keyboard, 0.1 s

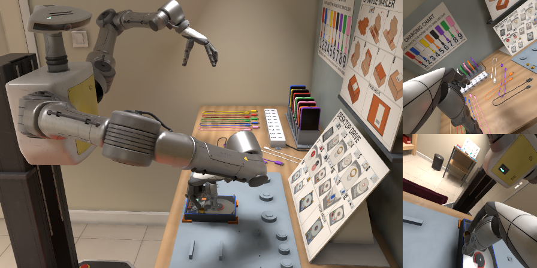R -11 610 925, -3 100 1, -91 -3 42, 1, tips 18 38 122, 19 62 123, 7 49 68, -11 47 60. L -18 326 1559, 0 100 0, -100 0 9, 104, tips 9 10 133, 25 -112 135, 6 -113 135, -11 -113 131. Base. Camera 662, -1 38 92, 100 2 0

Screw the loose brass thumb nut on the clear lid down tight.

R> e13 x1
